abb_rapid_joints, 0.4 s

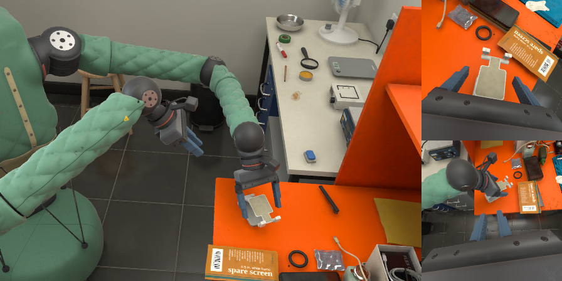R joints 90 9 -72 101 70 -76 -142, 718 290 269, 36 51 -78, 80 -60 -2, 23. L joints 60 62 -54 103 -112 67 17, 869 409 70, 56 -20 -81, -34 -94 0, 96. Torso joints 484. Camera 1258 -209 945, -53 53 -66, 68 73 5
T_ROB_R: MoveAbsJ [89.9,9.3,-71.9,100.6,70.0,-76.4,-141.7], vmax, fine, tool0;
T_ROB_R: g_MoveTo 23.3;
T_ROB_L: MoveAbsJ [59.9,61.8,-53.7,103.4,-112.5,67.1,17.2], vmax, fine, tool0;
T_ROB_L: g_MoveTo 96.1;
Set_torso [484.3];

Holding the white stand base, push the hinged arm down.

T_ROB_R: MoveAbsJ [87.2,6.5,-71.7,96.1,70.2,-77.1,-131.1], vmax, fine, tool0;
T_ROB_R: g_MoveTo 0.3;
T_ROB_L: MoveAbsJ [55.7,69.2,-51.2,111.1,-112.2,60.8,19.7], vmax, fine, tool0;
